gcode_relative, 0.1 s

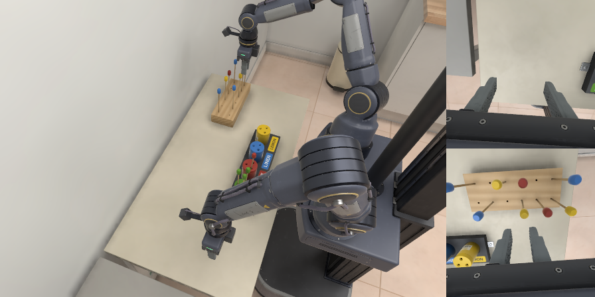R 506 -342 213, -1 0 -100, 3 -100 0, 25. L 360 343 147, 0 0 -100, 0 -100 0, 70. Base. Camera 252 635 1023, 19 -56 -80, -94 -35 2

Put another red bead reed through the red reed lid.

T1 G91 G1 X6.0 Y-13.9 Z-9.3 A0.1 B0.2 C-0.6 S25.0
T2 G91 G1 X-0.1 Y-0.5 Z0.2
